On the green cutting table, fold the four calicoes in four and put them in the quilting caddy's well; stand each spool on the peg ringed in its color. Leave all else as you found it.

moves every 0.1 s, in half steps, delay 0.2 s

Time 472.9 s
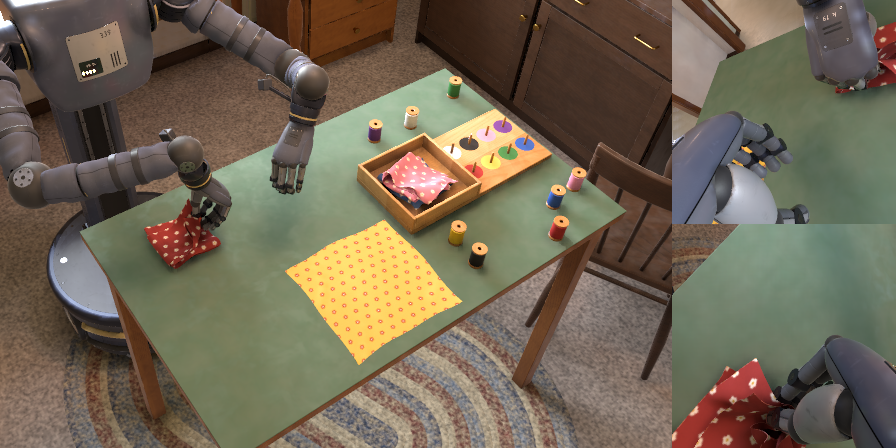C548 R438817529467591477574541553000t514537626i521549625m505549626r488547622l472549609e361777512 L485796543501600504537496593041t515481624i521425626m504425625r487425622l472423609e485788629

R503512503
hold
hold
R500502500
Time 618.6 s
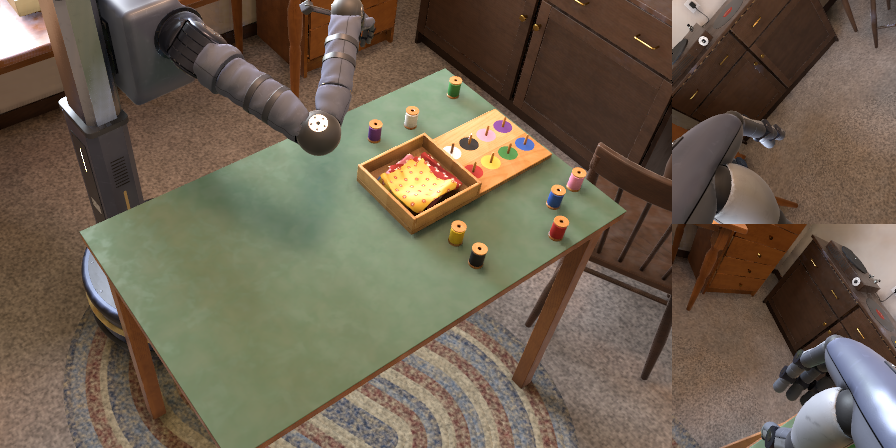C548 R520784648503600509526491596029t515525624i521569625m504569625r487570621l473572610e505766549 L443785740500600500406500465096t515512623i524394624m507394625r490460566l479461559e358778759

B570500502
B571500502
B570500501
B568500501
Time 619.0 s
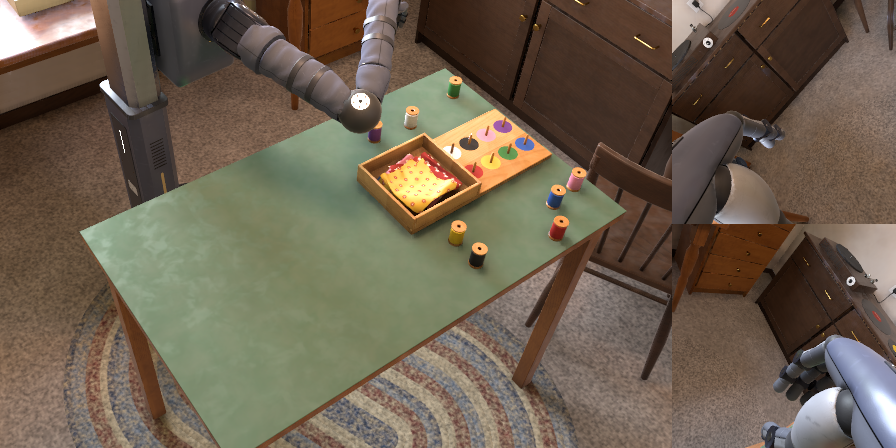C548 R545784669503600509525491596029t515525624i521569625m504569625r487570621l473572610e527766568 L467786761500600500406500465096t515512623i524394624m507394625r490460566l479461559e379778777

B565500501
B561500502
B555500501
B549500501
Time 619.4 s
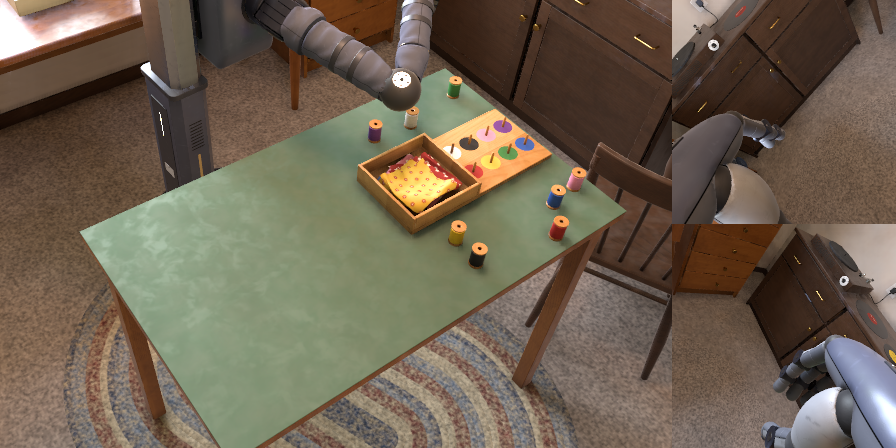C548 R567784688502600508525491596029t515525624i521569625m504569625r487570621l473572610e549766587 L489786780500600500406500465096t515512623i524394624m507394625r490460566l479461559e401778796

B541500501
B532500501
B523500501
B514500501
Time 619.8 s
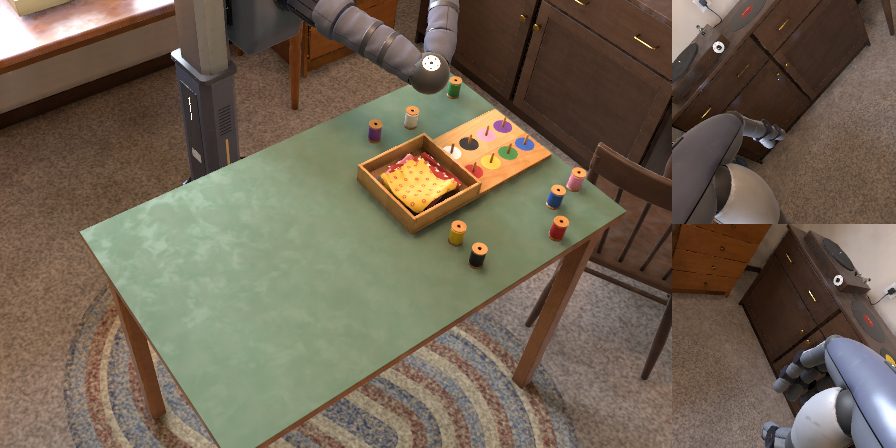C548 R583784704502600508525492597029t515525624i521569625m504569625r487570621l473572610e566766601 L505786795500600500407500464096t515512623i524394624m507394625r490460566l479461559e417778810

hold
B500500495
B499500489
R499506502 B500500482
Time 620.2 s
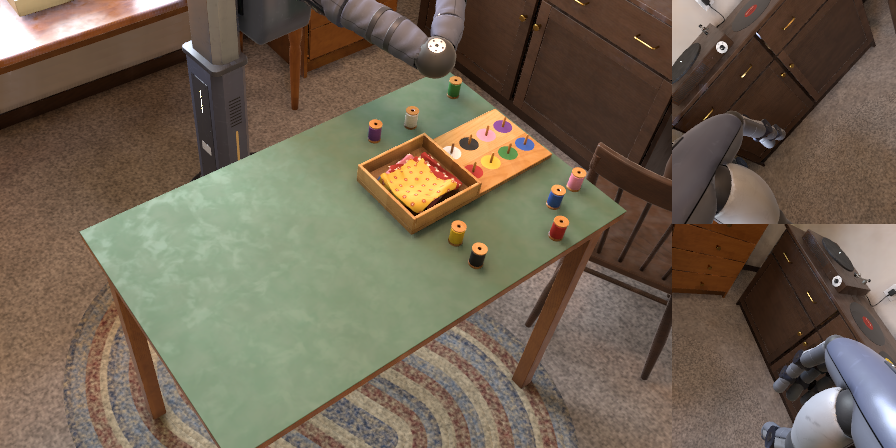C548 R588784708503600508524492597029t515525624i521569625m504569625r487570621l473572610e568762600 L510786799500600500407500464096t515512623i524394624m507394625r490460566l479461559e425778815

R501508503 B501500475
B501500469
R501506485 L504498489500502500500 B500500463
B499500457
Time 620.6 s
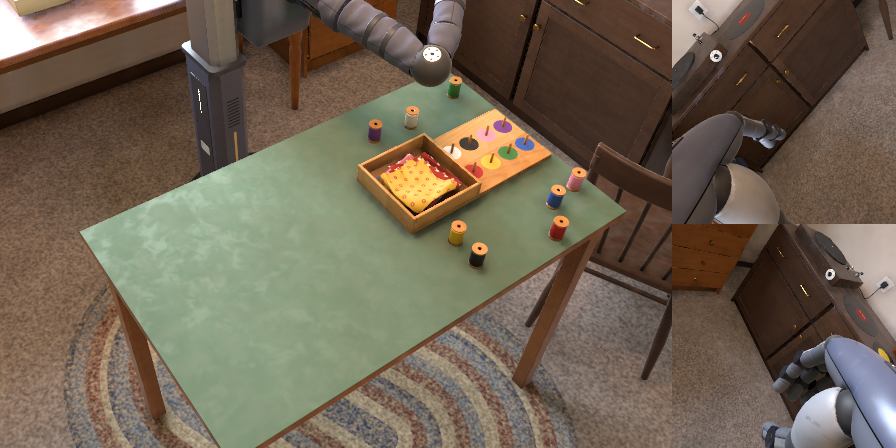C548 R589784702503600508529491595029t515525624i521569625m504569625r487570621l473572610e564763596 L515786797500600500405500468096t515512623i524394624m507394625r490460566l479461559e430778816

R500506477 B500500451
Re529526533 B500500446
B500500442
R498506493 B500500437
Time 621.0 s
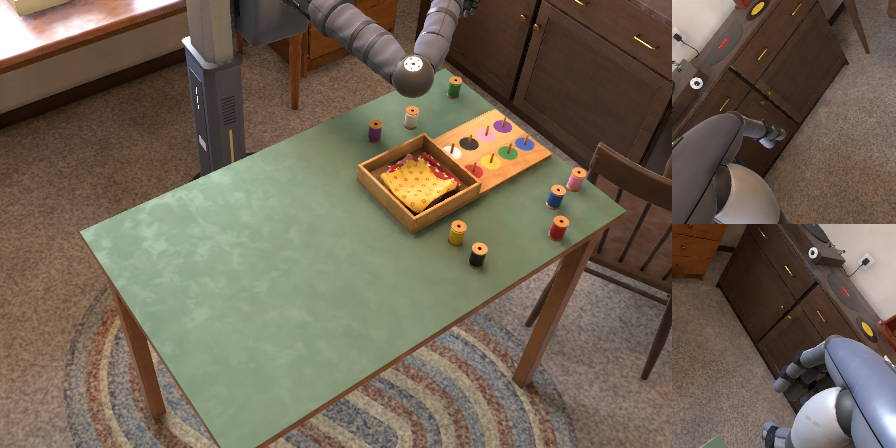C548 R590784684504600508541491591029t515525624i521569625m504569625r487570621l473572610e551761581 L528785787500600500402500481096t515512623i524394624m507394625r490460566l479461559e448778817

L501500492 B500500432
B500500428
R496508486 B500500425
B500500422
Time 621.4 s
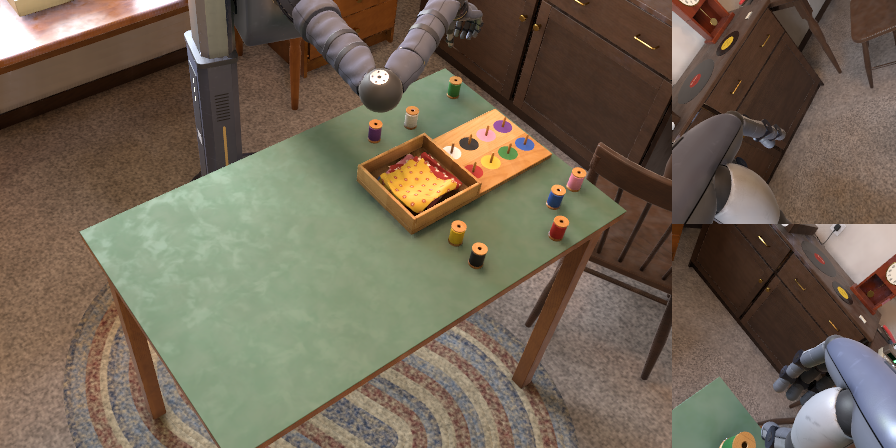C548 R588784659506600507557491582029t515525624i521569625m504569625r487570621l473572610e531760565 L547786772500600500400500500096t515512623i524394624m507394625r490460566l479461559e473778816

R498506499 B499500417
B499499414
R509498529 B500499414
B501500414
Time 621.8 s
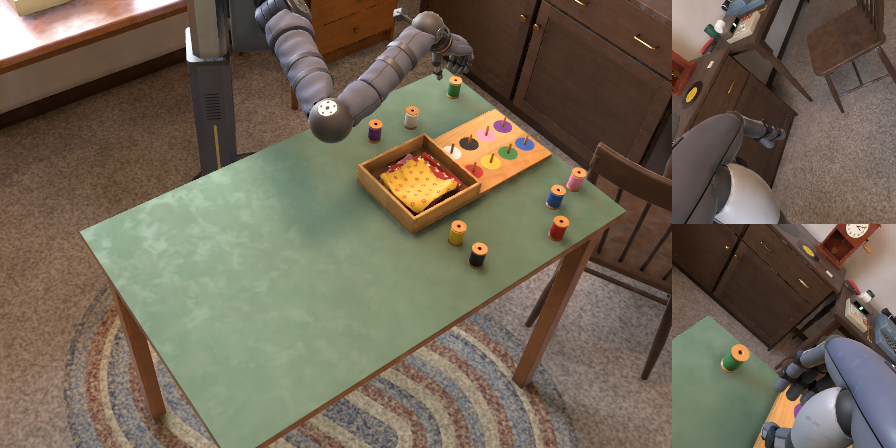C548 R578785625507600507574490567029t515525624i521569625m504569625r487570621l473572610e505763552 L564784745500600501403500523096t515512623i524394624m507394625r490460566l479461559e501778809

R500502500 B500500414
B500500413
B500500413
B500500414
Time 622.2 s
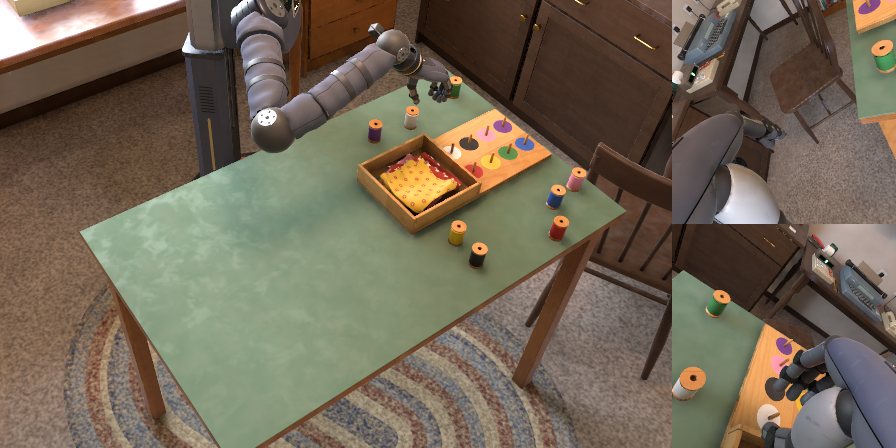C548 R562784599508600504588491546029t515525624i521569625m504569625r487570621l473572610e474765544 L578786718500600500411500546096t515512623i524394624m507394625r490460566l479461559e530778794

L501504503 B500500416
B500500418
B500500420
B500500423
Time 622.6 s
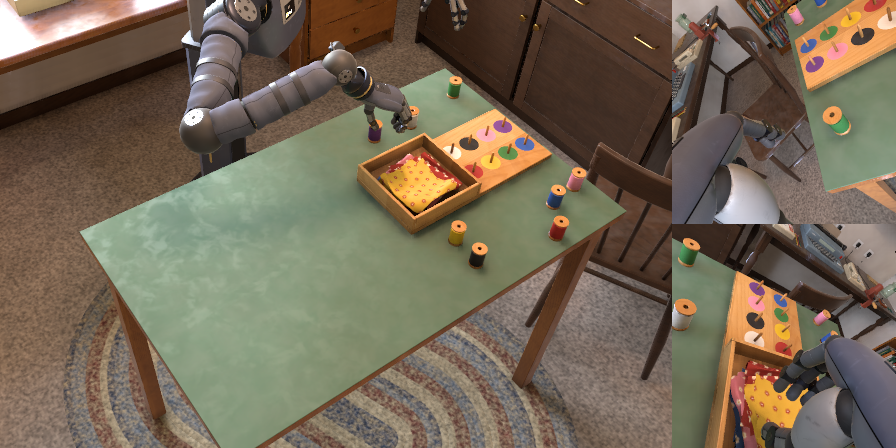C548 R537784575509600502597491522029t515525624i521569625m504569625r487570621l473572610e438765543 L583786686500600500426500567096t515512623i524394624m507394625r490460566l479461559e556778771

B500500427
L501502503 B500500431
B500499435
R501502498 L500502500 B500499439
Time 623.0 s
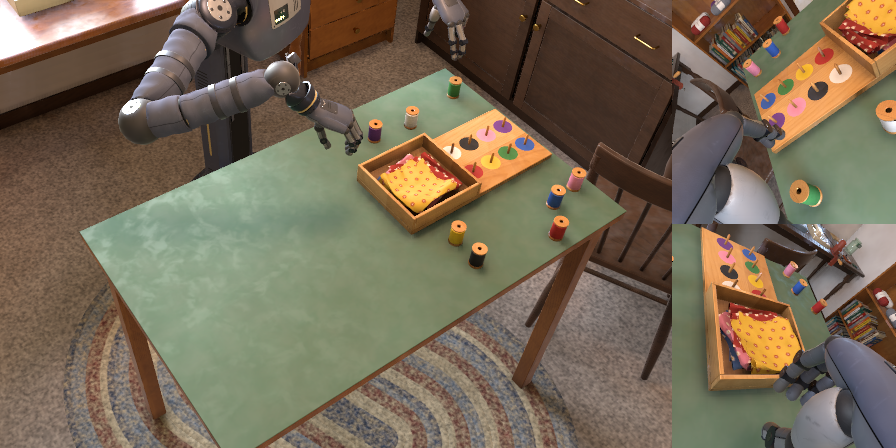C548 R510784558509600500600491500029t515525624i521569625m504569625r487570621l473572610e406765550 L580786656500600500443500582096t515512623i524394624m507394625r490460566l479461559e574779745

B500499444
B500499449
B500499455
B500499461
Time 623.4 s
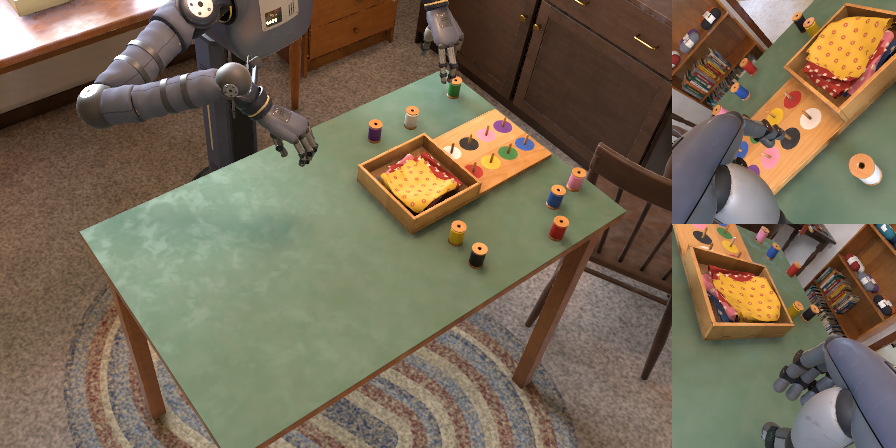C548 R487784550509600498598491482029t515525624i521569625m504569625r487570621l473572610e384765561 L573785634500600500459500591096t515512623i524394624m507394625r490460566l479461559e583778723

L500502500 B500499467
B500498474
R502502501 B500498481
L501502503 B499498488
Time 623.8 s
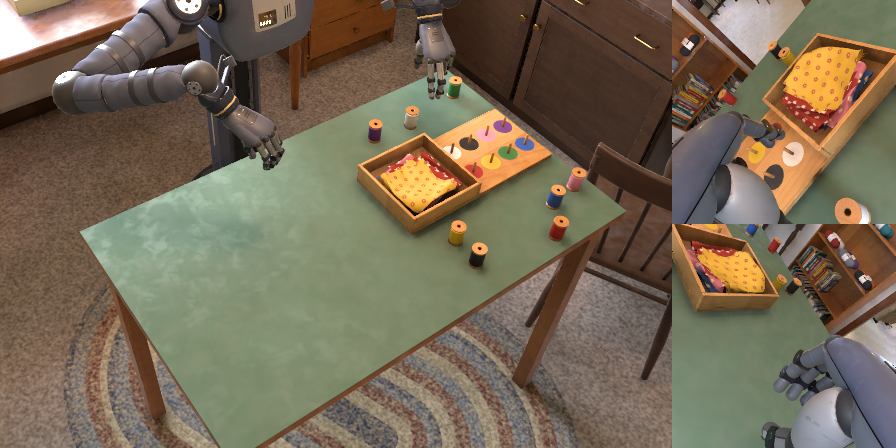C548 R470784547508600497595491470029t515525624i521569625m504569625r487570621l473572610e370765571 L566785620500600500471500596096t515512623i524394624m507394625r490460566l479461559e587778707

R504502501
hold
R500502500
hold
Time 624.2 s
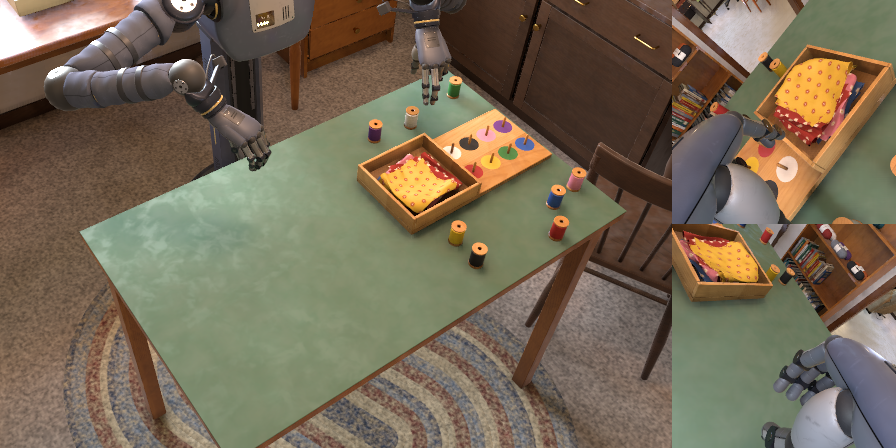C548 R465784546508600497594491466029t515525624i521569625m504569625r487570621l473572610e365765574 L564785615500600500474500597096t515512623i524394624m507394625r490460566l479461559e588778702

hold
hold
B500500500
Le508474509
Le513454517
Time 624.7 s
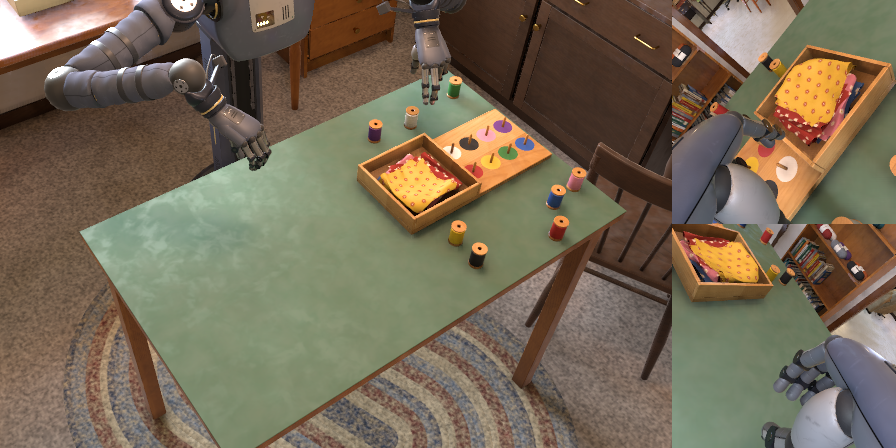C548 R465784547508600497594491466029t515525624i521569625m504569625r487570621l473572610e366766574 L564785616500600500474500597096t515512623i524394624m507394625r490460566l479461559e588778702

Le514450522
Le511452518
Le509454518
hold
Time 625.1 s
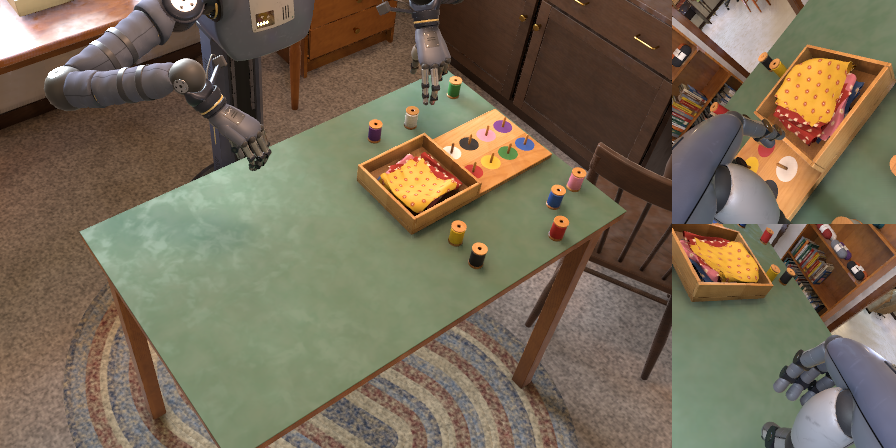C548 R465784547508600497594491466029t515525624i521569625m504569625r487570621l473572610e365766574 L564785616500600500474500597096t515512623i524394624m507394625r490460566l479461559e590771705

hold
hold
L499506502500498500500t500498501i500502501m500503500
L499510504500494500500t500490501i500511501m500511500
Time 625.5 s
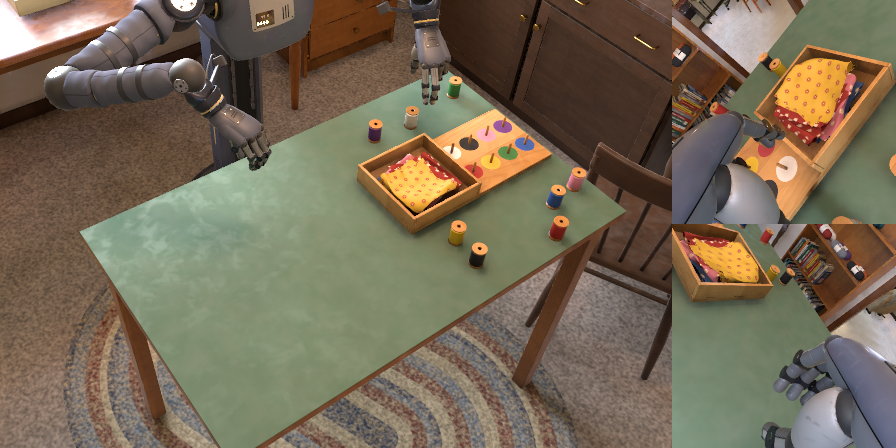C548 R465784547508600497594491466029t515525624i521569625m504569625r487570621l473572610e365765574 L564785616500600500474500597096t515512623i524394624m507394625r490460566l479461559e591766707

L499514508500494500500t500489501i500511501m500512500
L499518510500494500500t500487500i500512500m500512500
L498522512500494500500t500488500i500511500m500512500
L497526514500494500500t500487500i500512500m500512500
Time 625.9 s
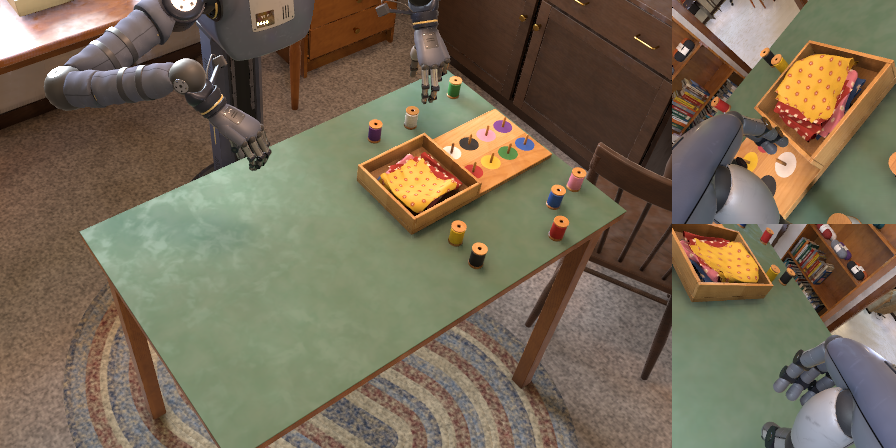C548 R465784547508600497594491466029t515525624i521569625m504569625r487570621l473572610e365765574 L564787617500600500471500596082t515502624i523405626m507405625r490460566l479461559e591766708

L499528515500494500500t500492500i500509500m500505500
L499530515500494500500t500494500m500505500
L499530515500492500500i501500500m500502500
L497530514500494500500t500493500i500502500m500505500r500500498l500500499
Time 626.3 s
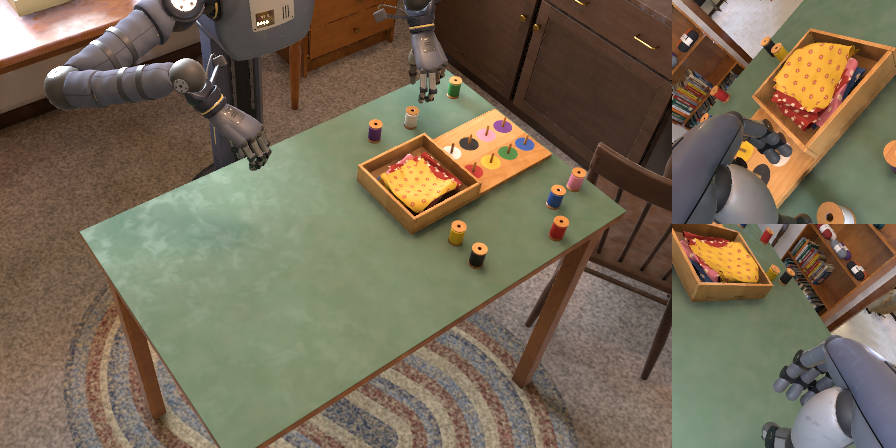C548 R465784547508600497594491466029t515525624i521569625m504569625r487570621l473572610e365765574 L563792620500600500467500594056t515489624i523418626m507416625r490460566l479461559e590767712

L498530512500494500500t500499500m500501500r500501500l500501500
L499532510500494500500t500501500i500501500r500500501
L497532508500494500500r500500501l500500501
L498532506500494500500
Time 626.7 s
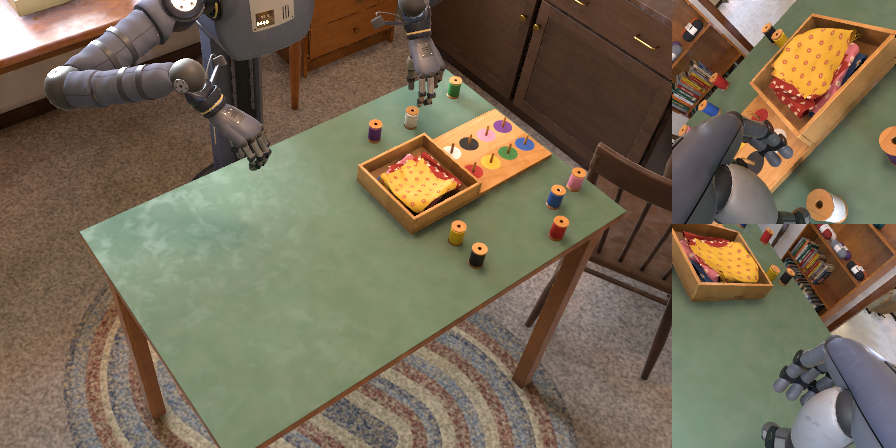C548 R465784547508600497594491466029t515525624i521569625m504569625r487570621l473572610e365765574 L563798623500600500462500593049t515484624i524420626m507420625r490460565l479461559e589768716

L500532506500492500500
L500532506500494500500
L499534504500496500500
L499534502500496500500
